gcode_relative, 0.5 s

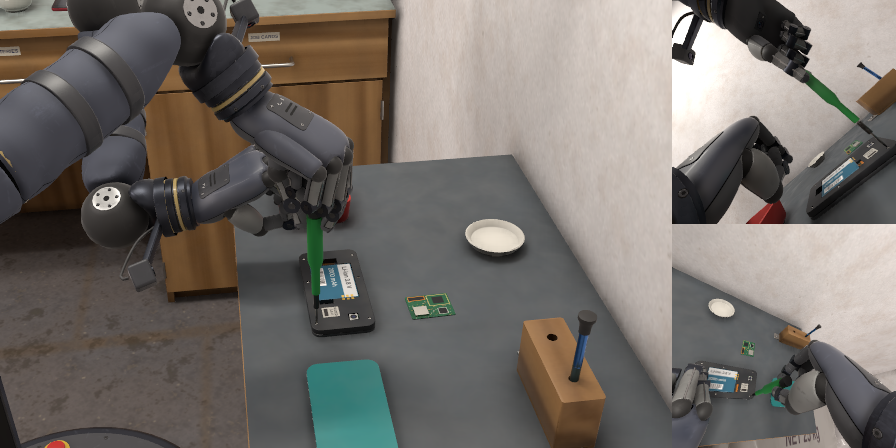R 438 -164 1023, 2 -1 -100, 99 -17 2, 2, tips 17 34 124, 17 58 126, 6 45 63, -10 43 56, -22 42 51. L 429 -50 955, 84 25 -49, -51 3 -86, 0, tips 21 -44 80, 18 -48 125, 6 -43 74, -10 -40 67, -22 -39 60. Base. Camera 509 -868 1489, -6 83 -56, 100 7 -1

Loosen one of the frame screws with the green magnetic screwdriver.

T1 G91 G1 X0.1 Y-0.1 Z-2.6 A0.0 B0.0 C0.0 S0.0
